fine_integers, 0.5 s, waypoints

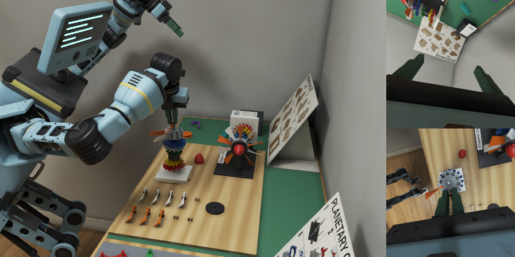R 561 -253 1029, 11 33 -94, 95 -31 0, 8. L 603 48 1267, 71 0 -71, 0 100 0, 110. Base. Camera 493 -1432 1503, 11 91 -39, 99 -11 2
56122,-25278,102853,-23486,-17145,-4191,802,60275,4816,126713,-22,23567,10,11000,0,0,0

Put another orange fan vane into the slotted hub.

56149,-24845,101633,-23469,-17117,-4228,3,60287,4771,126704,-18,23567,8,11000,25,4,3
